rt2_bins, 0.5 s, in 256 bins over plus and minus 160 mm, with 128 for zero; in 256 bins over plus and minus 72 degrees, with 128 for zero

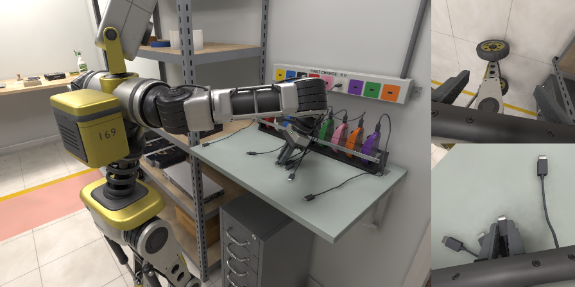R 446 -309 944, -27 34 -90, 73 68 4, 15. L 145 336 523, -23 -31 -92, 96 -24 -16, 110. Base. Camera -333 -665 1408, 68 59 -43, 64 -77 -3

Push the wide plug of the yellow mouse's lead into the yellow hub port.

0 131 145 205 127 102 169 255 128 128 128 128 128 128 0 128 128 128
